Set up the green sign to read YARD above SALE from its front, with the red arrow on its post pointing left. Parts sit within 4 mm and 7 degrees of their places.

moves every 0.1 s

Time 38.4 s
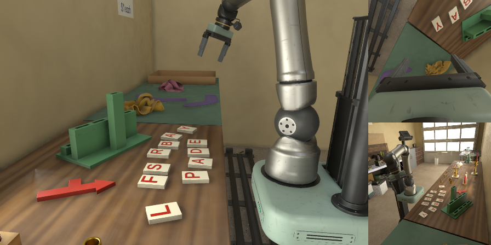C517 R526520542467594505424477439110e566463450

hold
R500498500
R500492500e500492500
R500485500e500484500
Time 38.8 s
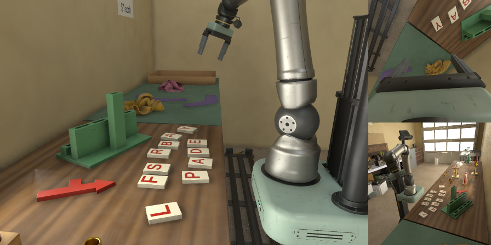C517 R526517542467594505424477439110e566462450

R500479500e500480500
R500475500e500480500
R500477500e500480500
R500479500e500480500
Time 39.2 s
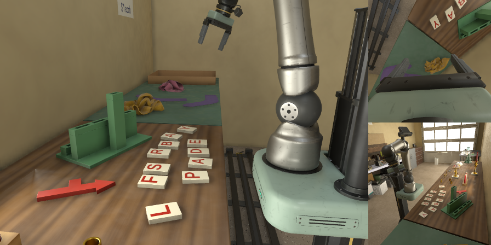C517 R526507542467594505424477439110e566453450

R500481500e500480500
R500482500e500480500
R500481500e500480500
R500479500e500480500
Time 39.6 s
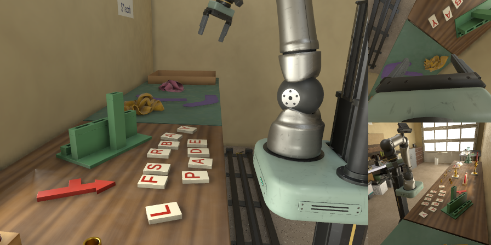C517 R526498542467594505424477439110e566444450

R500480500e500480500
R500483500e500480500
R500487500e500480500
R500493500e500487500
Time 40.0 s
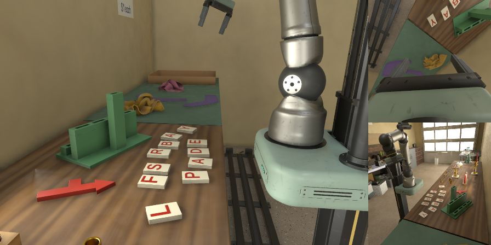C517 R526491542467594505424477439110e566435450

hold
hold
hold
hold
hold
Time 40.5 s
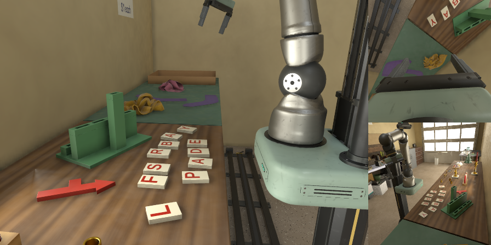C517 R526491542467594505424477439110e566434450

B500495500
B500484500
B500471500
B500458500
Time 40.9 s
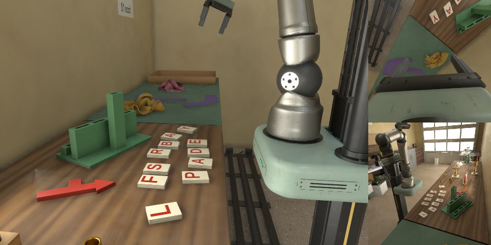C517 R527491550467594506424477439110e567434457

B500449500
B500443501
B500440501
B500442500
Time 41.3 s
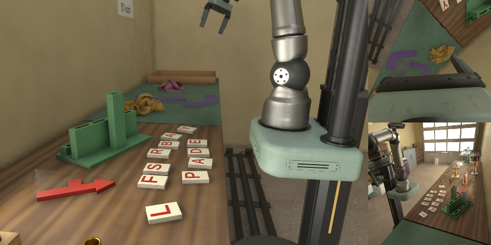C517 R530491576467594505424477439110e570434481

B500448500
B500456500
B500467500
B500479500
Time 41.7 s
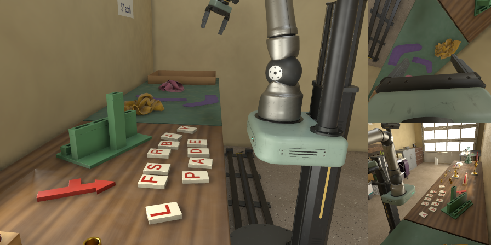C517 R532491594467594505424476439110e572434502

hold
hold
hold
hold
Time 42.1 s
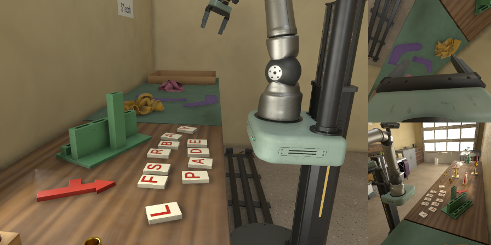C517 R532491594467594505424477439110e572434503

hold
hold
R499501488500500500460
R498503473500499500460
R496510458502493497471
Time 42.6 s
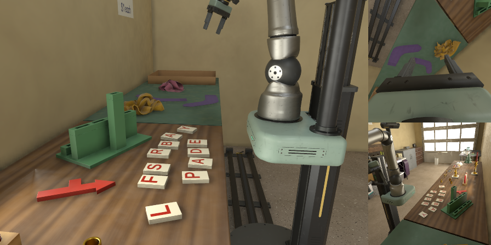C517 R532492589467594505424477439070e576433499

R495520449504485494500
R495524446506473489500
R496524447507463485500
R494524450506458484500
